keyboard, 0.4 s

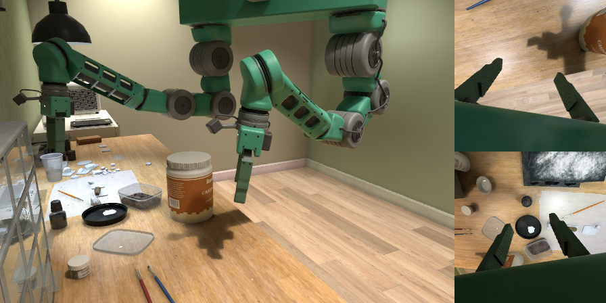R -468 215 876, -7 99 -12, -65 5 76, 70. L 24 261 688, -18 98 2, 3 -2 100, 104. Base. Camera 1284, 0 26 97, 100 2 0

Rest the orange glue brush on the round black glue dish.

R> a20 f21 w44 e17 j2 x53
